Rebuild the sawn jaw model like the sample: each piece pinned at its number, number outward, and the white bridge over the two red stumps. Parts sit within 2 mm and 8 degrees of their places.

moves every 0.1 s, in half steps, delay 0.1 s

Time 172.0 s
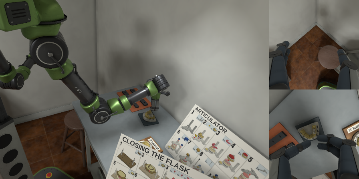C533 R543682480500600501505501400014t500484630i512515630m488515630e469650427 L355699602511580559595509471126t500575645i512426647m488426647e333657488

hold
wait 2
Rm500500501
Rt500493507i500507507m500507507
Rt500475516i500525516m500525516
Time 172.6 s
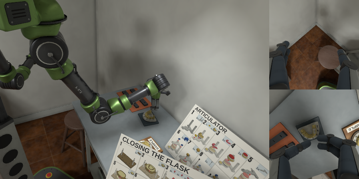C533 R543681480500600501505501400015t500484630i512515631m488515631e469650427 L355699602511580559595509471126t500575645i512426647m488426647e333657488

Rt500454517i500540517m500540517
Rt500453509i500546509m500546509
hold
Rt500483497m500518498
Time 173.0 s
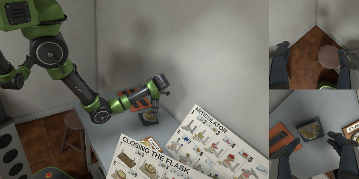C533 R543681480500600501505501400105t500437648i512559649m488559649e469650427 L355699602511580559595509471126t500575645i512426647m488426647e333657488

Rt500492498i500511498m500511498
hold
hold
R500490497e502492501 L498492499e500492503
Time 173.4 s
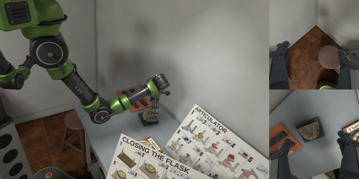C533 R543681480500600501505501400126t500425646i512574646m488574647e469650427 L355699602511580559595509471126t500575645i512426647m488426647e333657488

R500478497e502478501 L498478499e500478503
R500460497e502462501 L498460499e500462503
R498444499e502450501 L498444499e500450503
R497432498e503442502 L498432499e500444503
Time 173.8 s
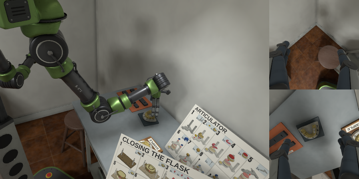C533 R543678480500600501505501400126t500425645i512574646m488574646e469646427 L355695602511580559595509471126t500575645i512426647m488426647e333653488

R497430498e503440502 L500430497e500442503
R498432499e503440502 L498432499e500440503
R498438499e502440501 L500438497e500440503
R498440499e502440501 L498442499e500440503
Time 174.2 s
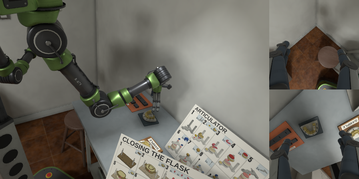C533 R543667480500600501505501400126t500425645i512574646m488574646e469637427 L355685602511580559595509471126t500575645i512426647m488426647e333645488

R498442499e500440503 L498444499e500440503
R498442499e502440501 L498442499e500440503
R498440499e502440501 L498440499e500440503
R498440499e502440501 L498440499e500440503
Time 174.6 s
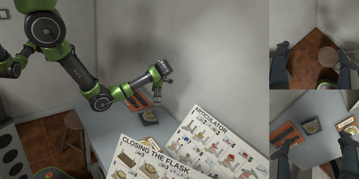C533 R543659480500600501505501400126t500425645i512574646m488574646e469628427 L355676602511580559595509471126t500575645i512426647m488426647e333635488

R498442499e500440500 L498442499e500440503
R498450499e497442500 L500452497e500440500
R500466497e497454500 L500466497e500454500
hold
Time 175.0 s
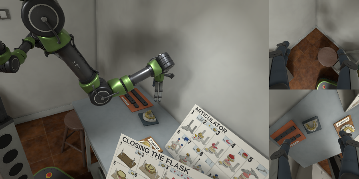C533 R543650480500600501505501400126t500425645i512574646m488574646e469619427 L355668602510580559595509471126t500575645i512426647m488426647e333627488

hold
L498496499
R498496499
hold
hold
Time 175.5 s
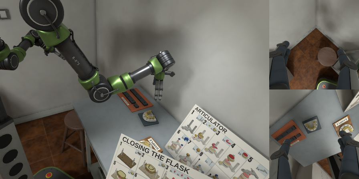C533 R543649480500600501505501400126t500425645i512574646m488574646e469618427 L355667602511580559595509471126t500575645i512426647m488426647e333625488

R501496488509510501500t500508500i500491500m500491500
R503494475520522502500t500512500i500487500m500487500
R509488457538540505500t500511500i500488500m500488500
R513480443551554507500t500511500i500489500m500489500
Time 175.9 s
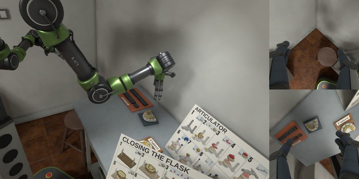C533 R544649478499600509497509400109t500436646i512562647m488562647e467620424 L355667603511580559595509471126t500575645i512426647m488426647e333625488

R518468434562564510500t500511500i500488500m500489500
R521456429569568510500t500511500i500488500m500489500
R523444426573570511500t500511500i500489500m500489500
R527436424575568509500t500511500i500488500m500488500
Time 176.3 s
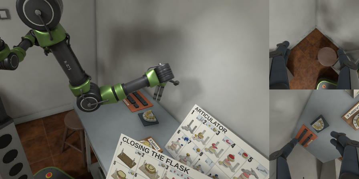C533 R547643468503591542463540416084t500448646i512549647m488550647e457624414 L355667602511580559595509471126t500575645i512426647m488426647e333625488

R531430419575568509500t500511500i500488500m500488500
R533426416575566509500t500511500i500488500m500488500
R535424409575566509500t500511500i500488500m500488500 L498498499
R538422405573564508500t500512500i500489500m500488500
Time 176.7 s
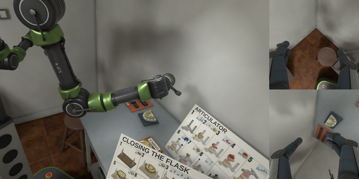C533 R552632457520569570437564455057t500462646i512535647m488536647e447627409 L355667602511580559595509471126t500575645i512426647m488426647e333625488

R540424399571562507500t500502500i500498500m500498500
R542428393571560507500t500506498i500495499m500495499
R541432387570558508500t500502500i500499500m500499500
R542438383570556508500t500506499i500496499m500496499
